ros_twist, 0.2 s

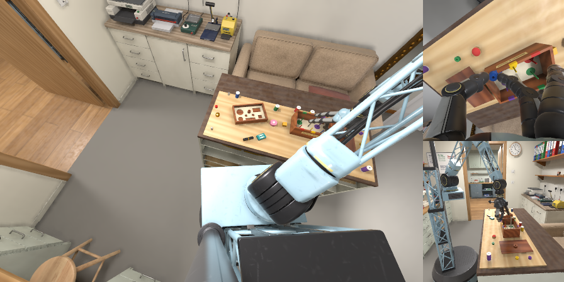R 402 -491 168, 1 -2 -100, 78 63 0, 16, tips 0 -21 176, 30 114 166, 0 18 179, -30 114 166. Camera 1 200 952, 43 -2 -90, -5 -100 0

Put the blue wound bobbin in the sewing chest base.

twist: {linear: {x: 0.045, y: -0.022, z: 0.037}, angular: {x: 0.00, y: -0.05, z: -1.62}}
gripper: {position: 0.001}
thumb: {thumb_x: 0.000, thumb_y: 0.000, thumb_z: 0.000}
index: {index_x: 0.000, index_y: 0.000, index_z: 0.000}
middle: {middle_x: 0.000, middle_y: 0.000, middle_z: 0.000}
ring: {ring_x: 0.000, ring_y: 0.000, ring_z: 0.000}
